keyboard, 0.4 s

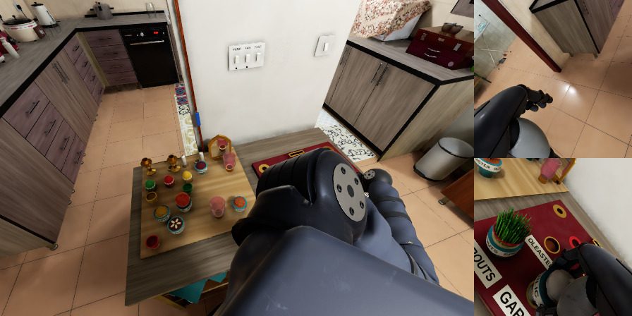R 335 656 406, 0 100 0, -66 0 75, 51, tips 15 13 124, 21 79 125, 4 80 125, -12 73 122, -28 75 110. L -469 430 -211, 0 100 0, 96 0 -29, 96, tips 15 12 123, 21 -106 124, 4 -106 125, -13 -107 122, -28 -104 102. Base. Head -61 47. Camera 727, 0 73 68, 100 0 0

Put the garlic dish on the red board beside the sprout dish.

R> f4 w1 x15
